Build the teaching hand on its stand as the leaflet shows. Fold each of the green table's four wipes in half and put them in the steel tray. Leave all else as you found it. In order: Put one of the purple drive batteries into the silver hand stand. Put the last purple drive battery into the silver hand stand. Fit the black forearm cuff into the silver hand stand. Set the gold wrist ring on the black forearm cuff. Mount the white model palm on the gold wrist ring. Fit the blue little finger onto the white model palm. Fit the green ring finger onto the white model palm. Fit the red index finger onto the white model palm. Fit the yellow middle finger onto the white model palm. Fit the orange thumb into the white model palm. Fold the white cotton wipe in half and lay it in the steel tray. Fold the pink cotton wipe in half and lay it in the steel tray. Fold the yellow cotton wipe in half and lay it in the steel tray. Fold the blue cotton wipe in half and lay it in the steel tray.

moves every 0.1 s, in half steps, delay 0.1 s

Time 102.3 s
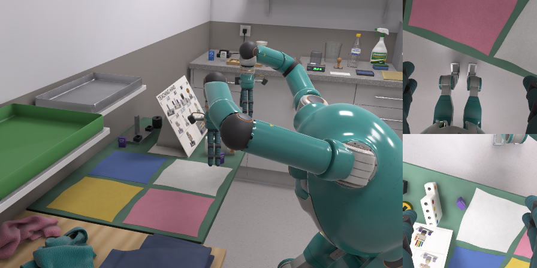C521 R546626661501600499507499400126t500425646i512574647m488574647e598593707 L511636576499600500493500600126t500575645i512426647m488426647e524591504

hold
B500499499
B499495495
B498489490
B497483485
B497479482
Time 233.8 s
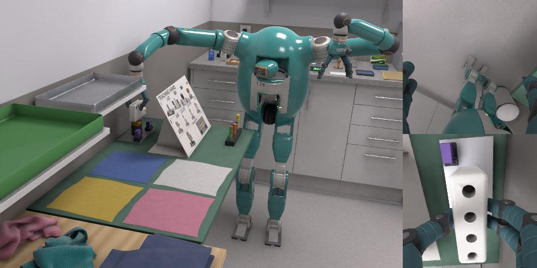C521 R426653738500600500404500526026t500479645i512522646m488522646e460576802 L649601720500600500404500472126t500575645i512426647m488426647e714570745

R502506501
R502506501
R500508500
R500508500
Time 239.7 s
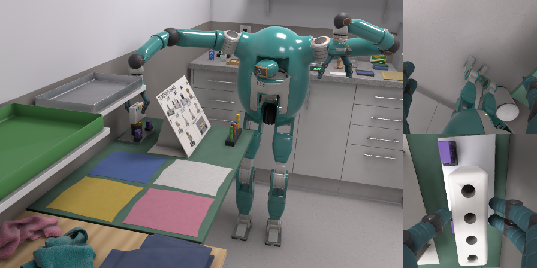C521 R427654738500600500404500527045t500468646i512531647m488531647e460576803 L649601720500600500404500472126t500575645i512426647m488426647e714570745

R500432500500506500500t500504500i500495500m500496500
R502422501500512500500t500504499i500496499m500497499
R507418500500520500500t500514497i500489498m500489498
R517416499500528500500t500503500i500497500m500498500
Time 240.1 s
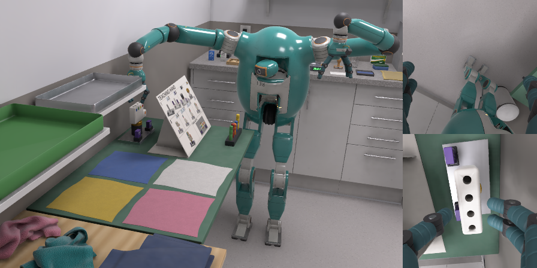C521 R427639738500600499406500534038t500472645i512527646m488528646e461571805 L649601720500600499404500472126t500575645i512426647m488426647e714570745

R527418499500534500500t500511497i500491498m500491498
R536426500501536498500t500495502i500503501m500502501
R542438501501534498500t500495501
R542452501500534500500t500493502
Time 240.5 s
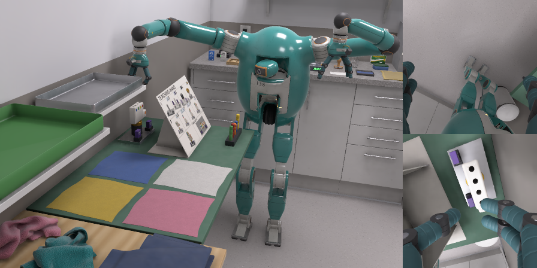C521 R433622738500600499417500556028t500478645i512522646m488523646e461565808 L649601720500600500404500472126t500575645i512426647m488426647e714570745

R541466503500536500500
R544474502500536500500
R547478502500536500500m500501500e501484513
R548480503501536498500e502484511
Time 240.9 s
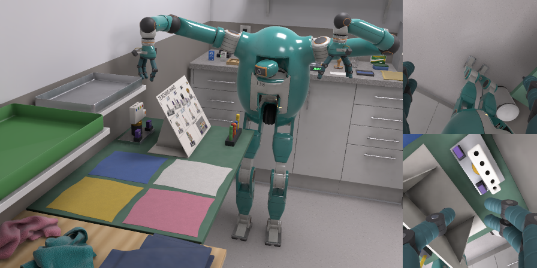C521 R443614738499600500435500576035t500473646i512526647m488525646e462561812 L649601720500600500404500472126t500575645i512426647m488426647e714570745

R548484503501536498500
R551486502500536500500
R554488502498536499500
R554490505498534499500
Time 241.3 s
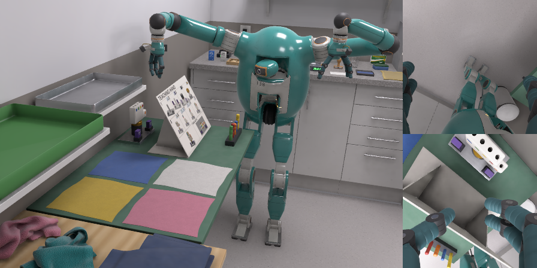C521 R454610739499600500458500591036t500473646i512526647m488526646e462560814 L649601720500600500404500472126t500575645i512426647m488426647e714570745

R555492503500534500500
R555496503501536498500
R555498503499536497500
R555500503498536499500
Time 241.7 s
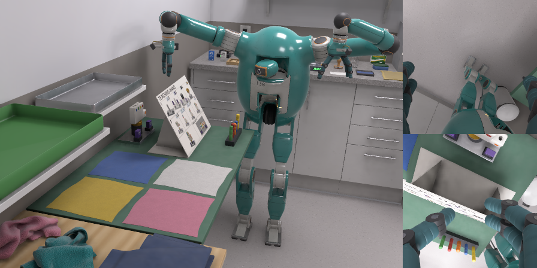C521 R466609740500600500483500599036t500473646i512526647m488526646e462559815 L649601720500600500404500472126t500575645i512426647m488426647e714570745

R559502505500536500500
R559506505500534500500
R559508505500536500500
R561510506499536497500
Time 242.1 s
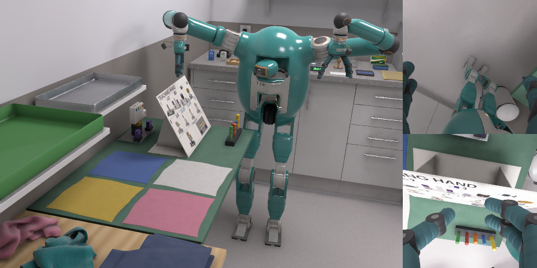C521 R479610741499600500509500600036t500473646i512526647m488526646e462558814 L649601720500600500404500472126t500575645i512426647m488426647e714570745

R561512506499536497500e505492492
R561512506500536500500e507492486
R563512506500536500500e504494486
R565518507501536498500e505498482
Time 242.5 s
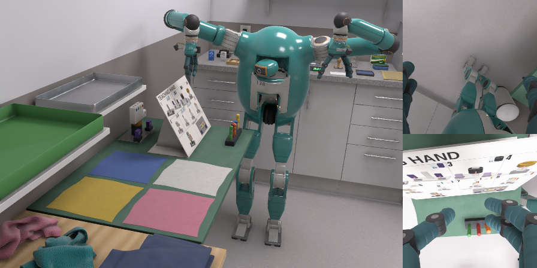C521 R492612743499600500536500593036t500473646i512526647m488526646e463557811 L649601720500600500404500472126t500575645i512426647m488426647e714570745

R563512506498534499500
R564518508498534499500
R564520508499536497500
R568526509501536498500
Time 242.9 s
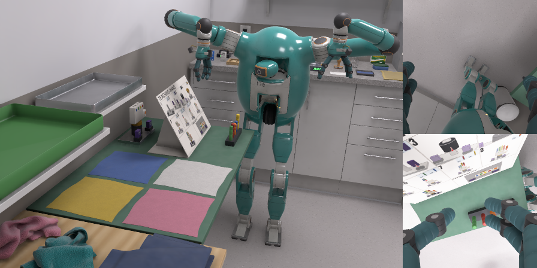C521 R506616745499600500559501581036t500473646i512526647m488526646e465556806 L649601720500600499404500472126t500575645i512426647m488426647e714570745

R574532508500536500500
R578538508500536500500
R578544508499536497500e520498448
R576550509499536497500e525498444
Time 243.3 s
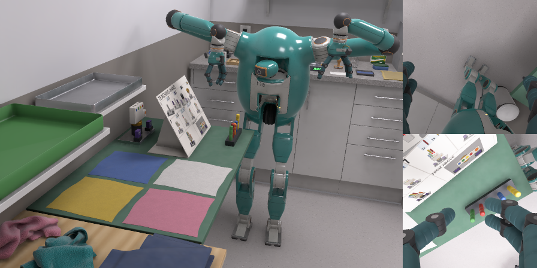C521 R523623747499600500578500562036t500473646i512526647m488526646e468556795 L649601720500600500404500472126t500575645i512426647m488426647e714570745

R571554508498536499500
R566560510498536499500
R557562508499534497500
R547568509501530498500
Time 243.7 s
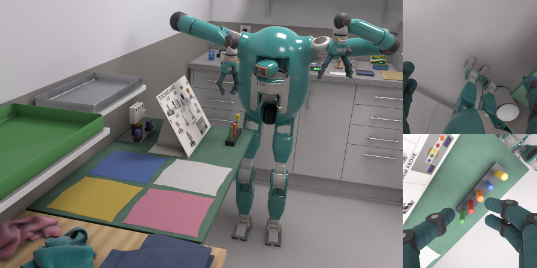C521 R538636749499600500592501539036t500473646i512526647m488526646e474559781 L649601719500600500404500472126t500575645i512426647m488426647e714570745

R538572508500526500500
R527574506498522499500
R518572505498516499500e516538468
R511560505500510500500
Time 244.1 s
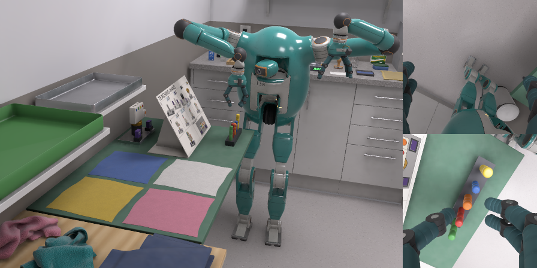C521 R545651750500600500598500521036t500473646i512526647m488526646e479567772 L649601719500600500404500472126t500575645i512426647m488426647e714570745

R507542504500506500500
R503522502
hold
hold
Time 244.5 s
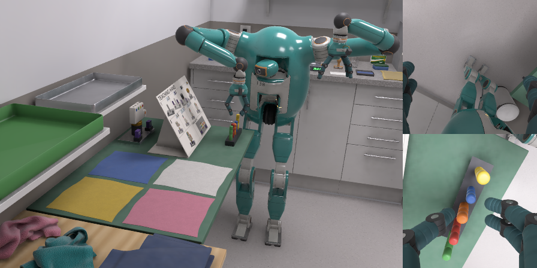C521 R546659751499600500598500518036t500473646i512526647m488526646e480571769 L649601720500600500404500472126t500575645i512426647m488426647e714570745

hold
hold
hold
R498498499
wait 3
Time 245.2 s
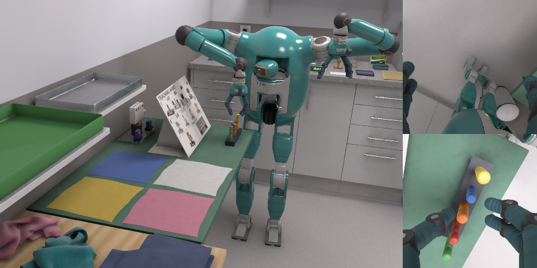C521 R546659751500600500598500518036t500473646i512526647m488526646e480571769 L649601720500600500404500472126t500575645i512426647m488426647e714570745

R501504498t500503499i500498499m500498499
R500510500t500511497i500492498m500492498
R500516500t500504499i500497499m500498499
R500520500t500511497i500491498m500492498
R500526500t500496501i500502501m500501501
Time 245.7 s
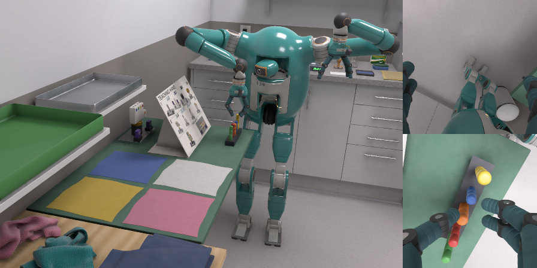C521 R546661751500600500598500518024t500480644i512521645m488522645e480573769 L649601720500600500404500472126t500575645i512426647m488426647e714570745

R501530503t500495502m500502502
R501530503
R500530500
R500530500498502499500e503514495
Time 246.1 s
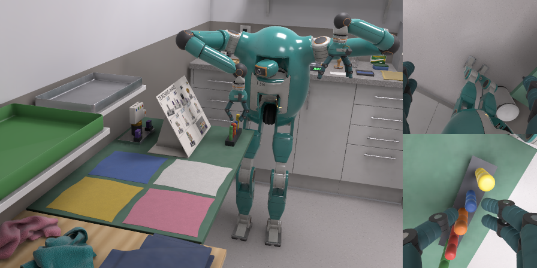C521 R546668751500600500598500518029t500477645i512522646m488523647e481578767 L649601720500600500404500472126t500575645i512426647m488426647e714570745

R500528500
R500526500
R499524502
R500518500
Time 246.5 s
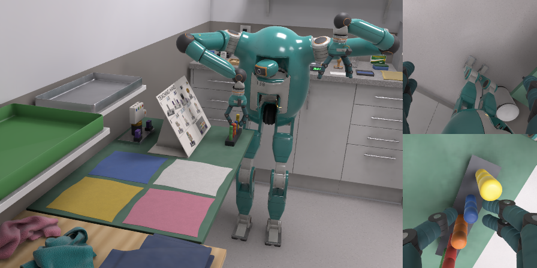C521 R546674751500600500599500517030t500476646i512523646m488523647e482581766 L649601720500600500404500472126t500575645i512426647m488426647e714570745

R500512500
hold
hold
Rt500504500i500497500m500495500
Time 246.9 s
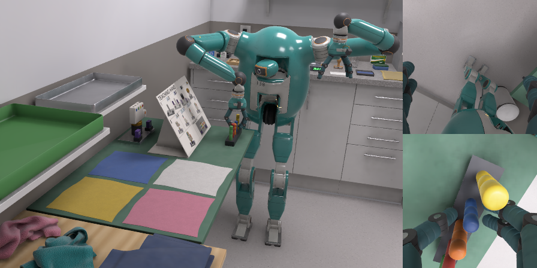C521 R546676751500600500599500517030t500476646i512523646m488523647e482582766 L649601720500600500404500472126t500575645i512426647m488426647e714570745

Rt500505500i500496500
Rt500505500i500496500m500494500
Rt500505500i500496500m500494500
Rt500505500i500496500m500494500
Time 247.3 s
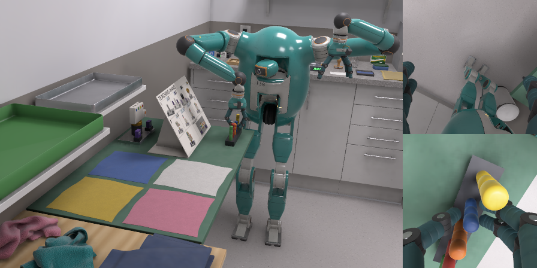C521 R546676751500600500599500517019t500482646i512518646m488517647e482582766 L649601720500600500404500472126t500575645i512426647m488426647e714570745

Rt500505500i500496500m500494500
Rt500505500i500496500m500494500
Rt500505500i500496500m500494500
Rt500505500i500496500m500494500
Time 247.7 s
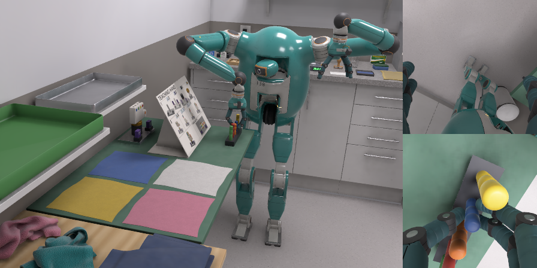C521 R546676751500600500599500517008t500487646i512515647m488510647e482582766 L649601720500600500404500472126t500575645i512426647m488426647e714570745

Rt500502499i500499500m500498499
Rt500512494i500491496m500492495
Rt500522488i500483492m500484491
Rt500527483i500477488m500481489
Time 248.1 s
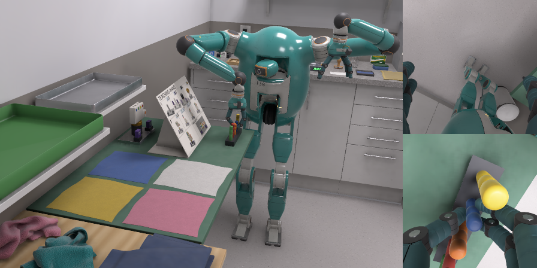C521 R546676751500600500599500517001t500491644i512515647m488503644e482582766 L649601720500600500404500472126t500575645i512426647m488426647e714570745

Rt500524485i500475488m500487494
Rt500522487m500488494
Rt500520489i500476489m500490495
Rt500514493i500480492m500495498
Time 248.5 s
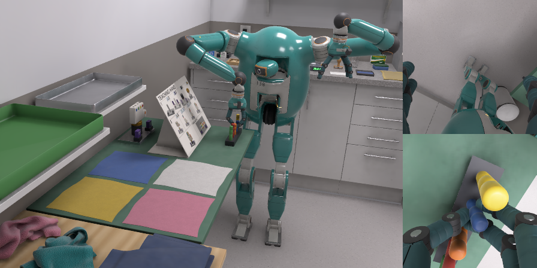C521 R546676751500600500599500517000t500493643i512515647m488498642e482582766 L649601720500600500404500472126t500575645i512426647m488426647e714570745

hold
hold
Rt500508496i500490496m500497498
Rt500501500i500499500m500500499
Rt500499500i500501500m500501500
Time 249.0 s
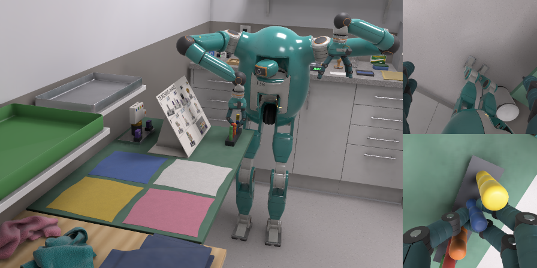C521 R546676751500600500599500517000t500492644i512516647m488499642e482582766 L649601720500600500404500472126t500575645i512426647m488426647e714570745

Rt500498500i500502500m500503500
Rt500496499i500503499m500504500
Rt500491500i500507499m500515502
Rt500487501i500511499m500524503
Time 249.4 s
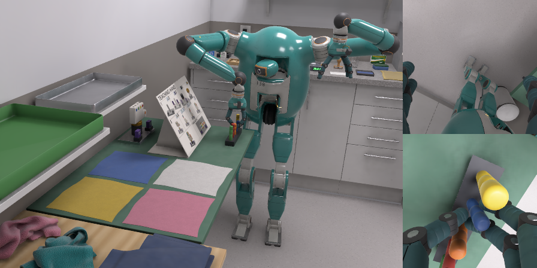C521 R546676751500600500599500517009t500487644i512521647m488504643e482582766 L649601720500600500404500472126t500575645i512426647m488426647e714570745

Rt500489501i500510499m500525503
Rt500493501i500503500m500513502
Ri500496500m500504501
R500496500m500499501
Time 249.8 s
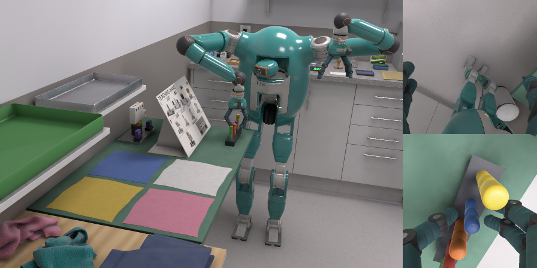C521 R546676751500600500599500517033t500476645i512528646m488525646e482582766 L649601720500600500404500472126t500575645i512426647m488426647e714570745

R500490500
R500478500t500499500
R500464500
R500454500
